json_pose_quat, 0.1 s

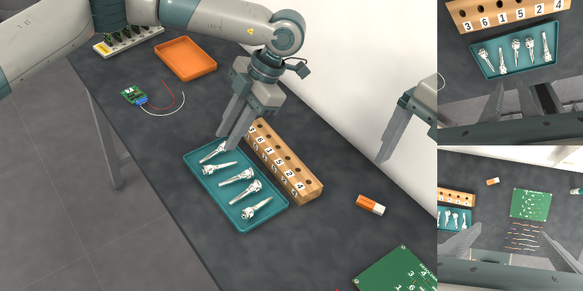R 707 -149 306, 0 0 -100, 0 -100 0, 128. L 609 204 137, -40 6 -91, -12 -99 -1, 29. Camera 253 -278 796, 38 54 -75, 84 -55 3
{"right": {"position": [0.707, -0.149, 0.306], "rotation": [0.001, 1.000, 0.000, -0.001], "gripper": 0.128}, "left": {"position": [0.609, 0.204, 0.137], "rotation": [0.018, -0.977, 0.055, 0.207], "gripper": 0.029}}

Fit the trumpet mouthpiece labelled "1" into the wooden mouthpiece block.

{"right": {"position": [0.707, -0.149, 0.307], "rotation": [0.000, 1.000, 0.000, 0.000]}, "left": {"position": [0.621, 0.179, 0.088], "rotation": [0.027, -0.957, 0.076, 0.279]}}
